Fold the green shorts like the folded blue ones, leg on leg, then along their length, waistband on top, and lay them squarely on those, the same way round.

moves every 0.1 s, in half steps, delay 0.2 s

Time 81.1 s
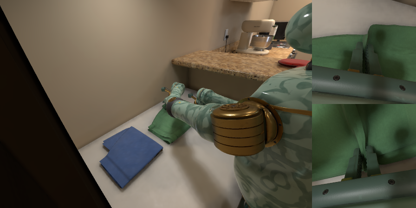C530 R546638435472592527570501572011e629609405 L509638473464587535570501571007e517581383

R500474497 L501476498
R501472498500502503500 L501474498
R501472498 L501472498e490484503
R502470497500500503500 L500470497499500502500
R502468497502500504500 L501468496
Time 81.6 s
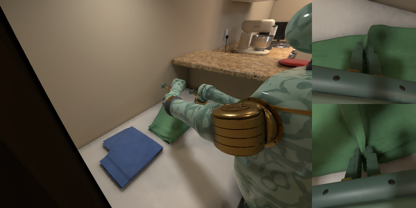C530 R546631435471592527570502571011e629608406 L509632473464587535570501571007e515579383

R502468497501500506500 L503466495498500503500
R501464496500502507500 L502464497
R502460497500502507500 L501462496498500503500
R502460494500500507500 L502460494498500503500
R502458494500500507500 L502458494499500504500
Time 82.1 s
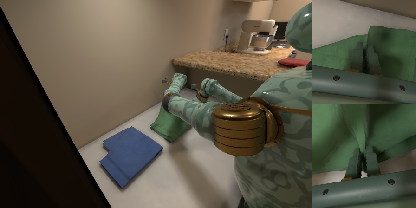C530 R547622434466590527570505571011e629607407 L510622472462586533570504571007e513575383

R502458494500500507500 L502458494498500506500
R500456493501500508500 L500456493
R500454493500502510500 L500454493498500503500
R500458493499502509500 L499458492498500503500
R501474496 L501474496
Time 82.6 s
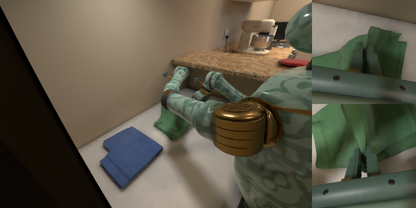C530 R547610433459587528570511571011e628605408 L510611470458585532570508571007e511571384

L501490498
hold
hold
hold
hold
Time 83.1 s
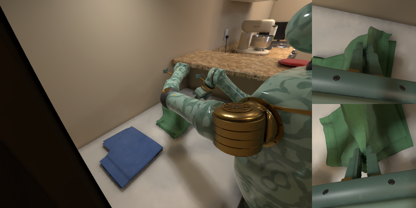C530 R547607432457586527570512571011e627605408 L510608470458585531570509571007e511570384

hold
L501500498500500503500
R500488497500500503500 L500490497
R499470494501500506500 L498472496498500503500
R497458493501500508500 L497458493499500504500
R496456492500502510500 L497456493499500504500e492476501
R494458491497502510500 L493458493499500504500
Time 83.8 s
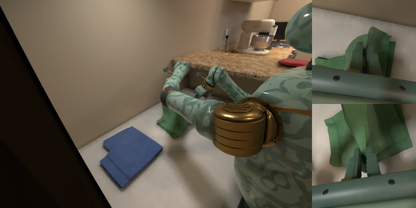C530 R546602431454584528569514571011e627603409 L510603469456584531570511571007e511568384

R493458493499502509500 L493458490499500504500
R494458491499502509500 L493458490499500504500
R493460490500502510500 L493460490499500504500
R491462489500502510500 L493462490499500504500
R491462489499502509500 L491462489499500504500
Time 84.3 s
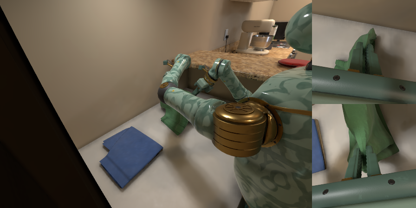C530 R545591429447580528569521569011e624600411 L508592467453583531570514570007e508563384

R491462489499502509500 L489462487499500504500
R491464489499502509500 L489464487499500504500
R490464486499500509500 L489466487498500503500
R490466486500500507500e493482510 L492468487498500503500
R489468487500502507500e502474518 L491468489499500504500
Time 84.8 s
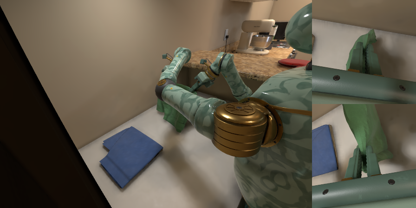C530 R542582426441576527568528568011e620596412 L505582464450581530569517570007e506559383

R491468489500502507500e503474520 L491470489499500504500
R491470489500500507500e497482510 L489472487499500504500
R492474487500500507500 L489474487
R491474489500502507500 L491474489500500503500
R493474490500502507500 L493476490
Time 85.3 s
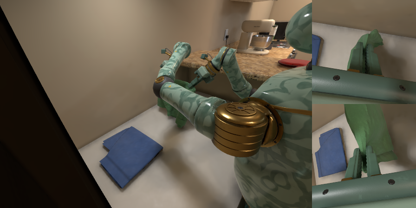C530 R539575424438573527567532568011e620591415 L502576461448580530569519570007e504557382

R494480491 L493480493499500504500
hold
hold
L501498498500498500500
hold
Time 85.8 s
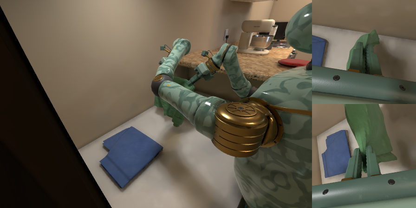C530 R537571422435571528566534567011e618589415 L501571459446579530569521569007e503554381

L501498498500500500500
hold
hold
hold
hold
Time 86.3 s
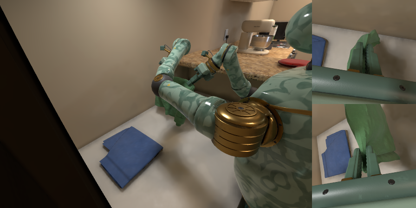C530 R537571422435571528566534567011e618589415 L501571459447579529569521570007e503554382

hold
Le497492498
Le490472493
Le487452491
Le488442486
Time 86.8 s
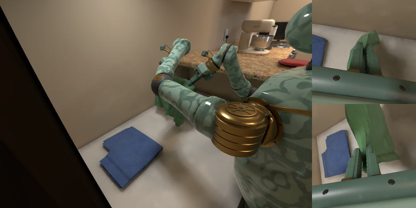C530 R537571422435571528566534567011e618589415 L501571459446579529569521570007e503554381

L498496499e492440487
Le498442489
Le504440488
Le510440490
L501496498e513446489
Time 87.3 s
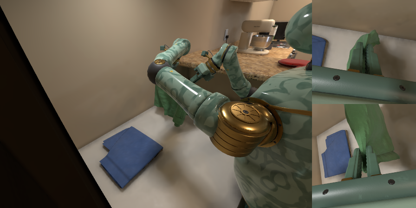C530 R537571422435571528566534567011e618589415 L501572459446579529569521570007e500539378

L501496498502500501500e516448492
Le524444490
L501496498e529448494
Le533452494
L500496500e538454495
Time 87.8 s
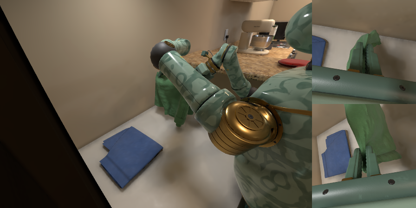C530 R537571422435571528566534567010e618589415 L501572459446579529568521570007e506521375

Le537462497
hold
L500498497
L498498499
hold
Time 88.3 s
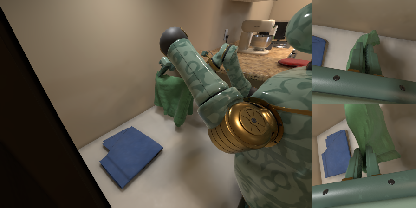C530 R538571422435571528566534567010e618589415 L501571459446579529568521570007e513514375

hold
hold
B500500505
B500500516
B500500530
B500500542
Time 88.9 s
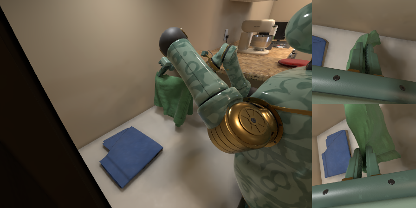C530 R536571421435571527565534568010e616589415 L499571458446579528568521571007e511514373

B500500553
B500500561
B500500568
B500500573
B500500575
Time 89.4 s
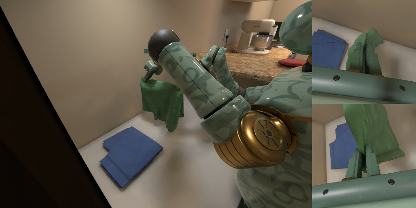C530 R519571408431571516553534577010e600589415 L477571438442579519555521581007e503514357

B500500573
B500500570
B500500564
B500500556
B500500545
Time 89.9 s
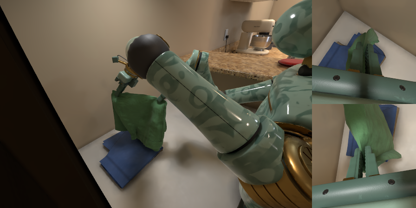C530 R495571377430571495528534590007e567589407 L445571393439579501529521593007e494514321

B500500534
B500500521
hold
hold
B500500500
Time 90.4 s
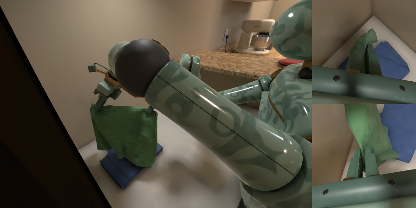C530 R487571361431571486516534593007e557589401 L436571370439579493516521596007e494514308

hold
hold
hold
hold
hold
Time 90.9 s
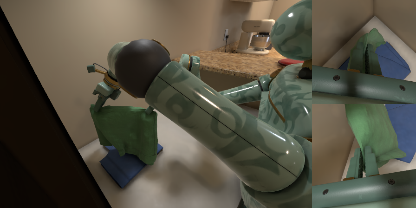C530 R487571361431571486516534593007e557589401 L436571370439579493516521596007e494514308

R501498498
hold
hold
hold
hold
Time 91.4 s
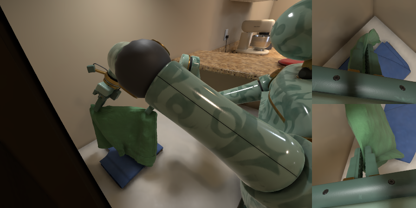C530 R487571361431571486516534593007e557589401 L436571370439579493516521596007e494514308

hold
hold
hold
hold
hold
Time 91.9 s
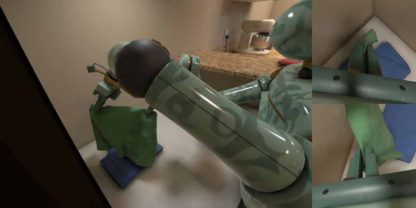C530 R487571361431571486516534593007e557589401 L436571370439579493516521596007e494514308

hold
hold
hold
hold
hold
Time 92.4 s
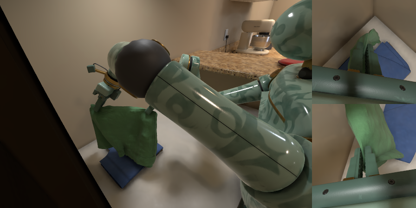C530 R487571361431571486516534593007e557589401 L436571370439579493516521596007e494514308

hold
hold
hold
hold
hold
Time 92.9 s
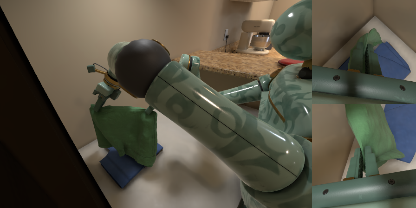C530 R487571361431571486516534593007e557589401 L436571370439579493516521596007e494514308

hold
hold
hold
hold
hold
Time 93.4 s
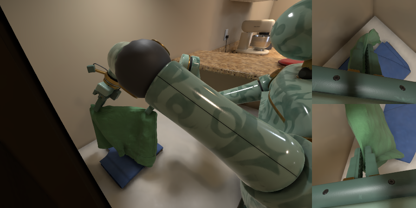C530 R487571361431571486516534593007e557589401 L436571370439579493516521596007e494514308

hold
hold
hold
R496496495494502501500 L496496499499504502500
R489496487489502502500 L490496497497506500500e489512492
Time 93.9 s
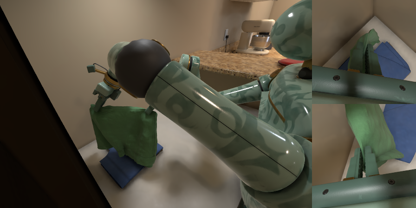C530 R487571361431571486516534593007e557589401 L436571370439579493516521596007e494514308

R484496484486504502500 L486496495497508500500e484516488
R483496483486504502500 L483496496497508500500e487514488
R481494482485504504500 L484494498496510502500e487514493
R481492482482504504500e499500494 L482492497496510502500e487514491
R478494479482504504500e498494506 L482494497496510502500e488514489
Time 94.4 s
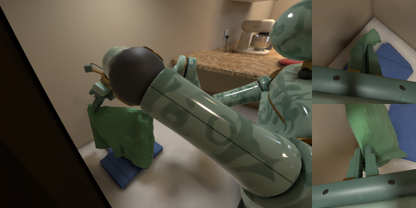C530 R484571358430569481518543589007e556590398 L433571370439579495522523595007e491516306

R475494480480504503500e497496500 L481496496496512502500e488514489
R475494477479504505500e498498499 L481496496496512502500
R474494474479506505500e499496502 L481494496496512502500
R473496476478506504500e500498497 L481494496494514501500
R471496475478504504500e500500497 L480496498494514501500
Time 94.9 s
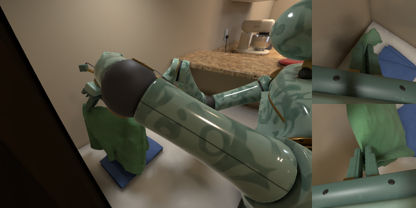C530 R476569352426561472520560578007e556589397 L427570369437578499533527591007e488520303

R471496475477504505500e497498500 L480496498496514502500
R470498476477506505500e498502496 L481498496496514502500
R470498476477506505500e499500494 L481498496494514501500
R470498473478506504500e497494498 L481498496494514501500
R470498473478506504500e496490502 L482498497496514502500
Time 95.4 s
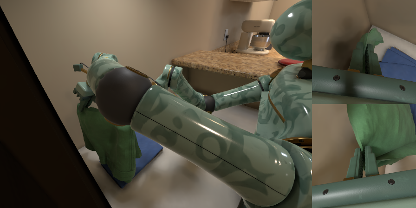C530 R468569345423552463521575562007e555589396 L421570369437578504544532584007e486523301

R470498473477506505500e496492499 L482498497496514502500
R473498476479506505500e496498492 L485498497494512501500
R472498477479504505500e494498491 L485498497494512501500
R473498479480504503500e495494494 L485498497496512502500
R475498480482504504500e495494489 L488498496497510500500
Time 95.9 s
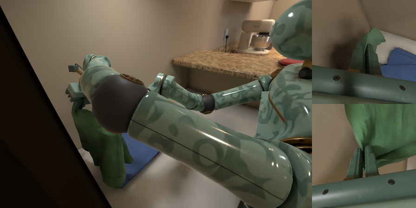C530 R459569338419542458521587545007e554587395 L416570368437578508554536576007e485526300

R478500479482504504500e496494492 L490498497497510500500
R480500480483504503500e495490497 L490500497497510500500
R480500483486504502500e493490495 L491502499497510500500
R483500486488504503500e493492493 L491498499497508500500
R491498491e498498496 L497496498499504502500
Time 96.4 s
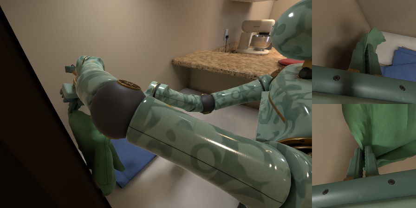C530 R452570334417533455521593531007e552585393 L412570368438578511560538570007e484527299

R500498497497500500500
L503498500
hold
hold
hold
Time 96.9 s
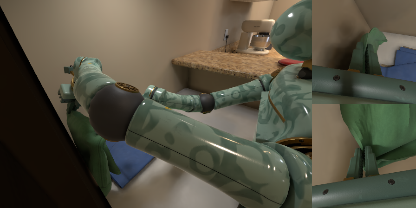C530 R450570332416530455520595525007e552584392 L411570367438577513562539568007e483528299

hold
hold
hold
hold
hold
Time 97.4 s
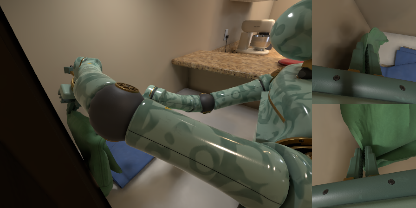C530 R450570332416530455520595525007e552584392 L411570367438577512562539568007e483528299

hold
hold
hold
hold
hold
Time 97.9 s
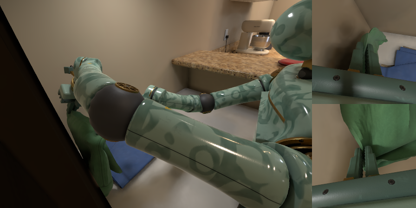C530 R450570332416530455520595525007e552584392 L411570367438577512562539568007e483528299

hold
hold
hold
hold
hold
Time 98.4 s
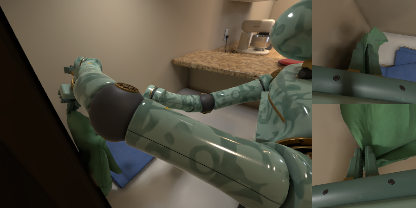C530 R450570332416530455520595525007e552584392 L411570367438577512562539568007e483528299

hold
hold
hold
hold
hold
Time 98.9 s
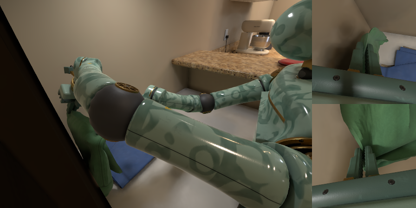C530 R450570332416530455520595525007e552584392 L411570367438577512562539568007e483528299

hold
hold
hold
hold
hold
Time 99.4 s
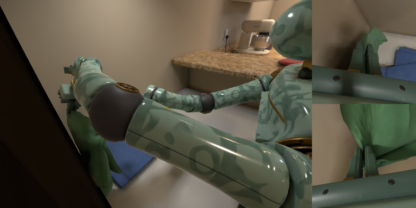C530 R450570332416530455520595525007e552584392 L411570367438577512562539568007e483528299

R503504502501500498500 L503504502500502500500
R507512505502500497500 L507512505
R507518507502500497500 L507518507502502501500
R509518509502500497500 L509518509
R510518507505500496500 L510520510503500500500
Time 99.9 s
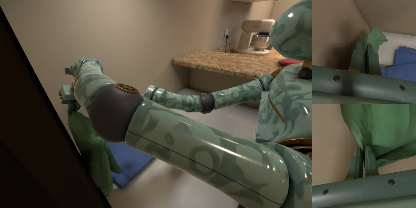C530 R450571332416532455521594526007e552584393 L411572368438578513563539567007e483528299

R511520508505500496500 L510520510503500500500
R511524508503500495500 L510520510503502500500
R512524511505500493500 L512522511
R512522511506500495500 L512522511502502501500
R513522512506500495500 L513522512504500501500
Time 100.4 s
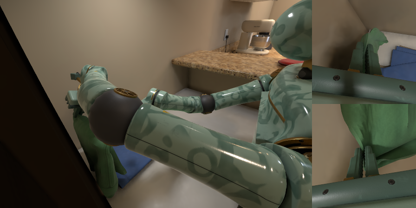C530 R452578335418536457525592530007e554587395 L414578371438577515563537568007e482531299

R513524512505500493500 L513524512
R513526512505498493500 L512524514503502500500
R515526513506498495500 L514526515
R516526516507500493500 L516526516504502501500
R516528516505500493500 L517526517
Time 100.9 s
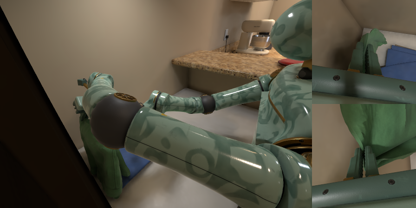C530 R455585338420543458530589535007e556589398 L417585374439577517564535569007e482533300

R518528516505500493500 L516524516
R519526518506500495500 L519526518
R519524518505500496500 L519526518502502501500
R519528521503500495500 L519526521
R520528520503500495500e514506522 L519526521e507506522
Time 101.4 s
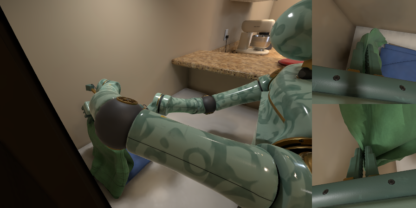C530 R459592343423550461534585540007e559592402 L421592379439577519564534569007e482536303

R519526521503500495500 L521526522
R521524522503500495500 L521524522
R523526523506500495500 L521526522
R521526522506500495500 L521526522503500500500
R522526521505500493500 L523526523
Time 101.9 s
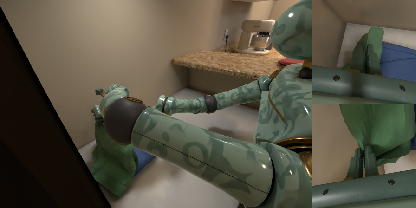C530 R465601350425555464539581543006e564595408 L427601385439576520564534569007e484540309

R524526522503498495500 L523524523
R523524523505498496500 L521522525502502501500
R521524522505500496500 L521524522
R520524520503502495500 L521524522
R520522520502502497500 L519522521
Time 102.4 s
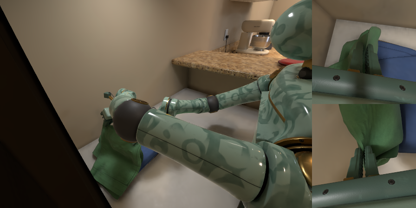C530 R471608356428560466542577548006e569598413 L432608392439576521564532569007e486544315

R521522522 L521522522500502503500
R521522522503500500500 L519520521
R519520521503502500500 L519520518500502503500
R519520518503502500500 L519518518
R519520518 L519518518500502503500
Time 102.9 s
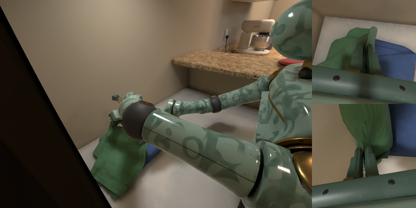C530 R476615362428562468544576549006e576602417 L437615398438575522564533569007e489549320

R519518518503500500500 L518518520
R517518517503502500500 L519518518500500503500
R516516516 L517516517500500503500
R516516516501502498500 L516516516500502503500
R517514514 L516514516500502503500
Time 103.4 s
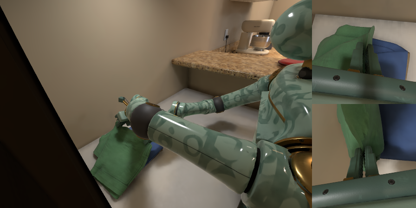C530 R481620367428563470544575550006e581604419 L442620402437574522564534569007e492553324

R517514514503500500500 L516512516
R514514515 L515512513500502503500
R513512512502502501500 L513512512
R512510511 L511510513
R508506506 L509506509
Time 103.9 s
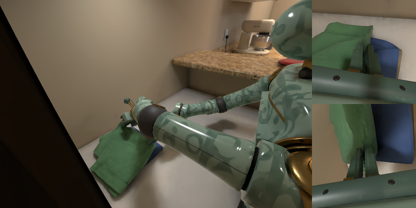C530 R484624371428563472545574551006e586606422 L446624407435573523564535568007e495557328

R505502503
hold
hold
hold
R505500503501500498500 L505498503
R508502506 L509498509500500503500
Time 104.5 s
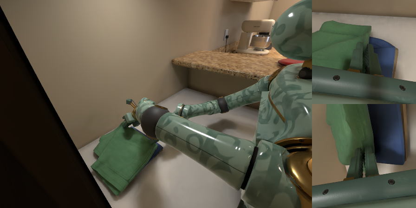C530 R486626373427563473545574550006e588607423 L447626408435572523564536568007e497558330

R510502510e508494513 L513502512
R512504511501500498500 L515504513
R512506511 L513504512499502502500
R513506509 L513504512
R513508509501500498500 L515506513
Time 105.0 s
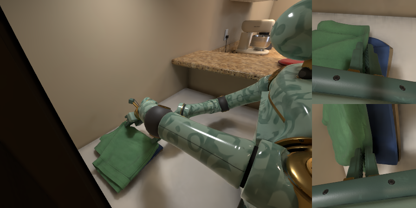C530 R488627375428564474546573551006e590606425 L450627411434571523563537568007e500560333

R512510511 L512508514500500503500e515522510
R510510510501500498500 L512510511e511524508
R509510509503500500500 L511510508499502502500e511520508
R507510507 L509508509499502502500e513516509
R508508506501500498500 L508508506
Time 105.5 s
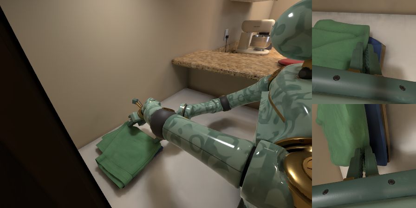C530 R491630378428565474547572552006e594606426 L453630414433571523563538568007e504565335

L505506503
R502500501
hold
L502498501
hold
hold
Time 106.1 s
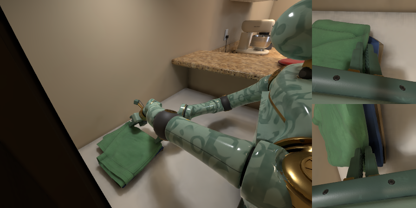C530 R492631379429566475547571552006e594606427 L454631415433570523563539567007e505567336

R502500501 L503500502499502502500
R502502501498502499500 L508502506
L509502509499502502500
R503502500498502499500 L509500509497502500500
hold
L502498501500502500500
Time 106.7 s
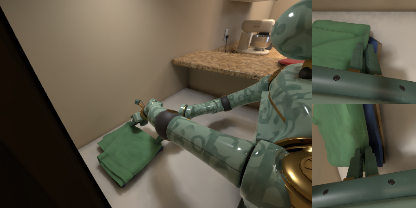C530 R492632379429566475548572551006e595607427 L455631416432570523563540566007e508568338

hold
hold
L502500501
R500498500500500500521 L502500501500500500521
L502498501
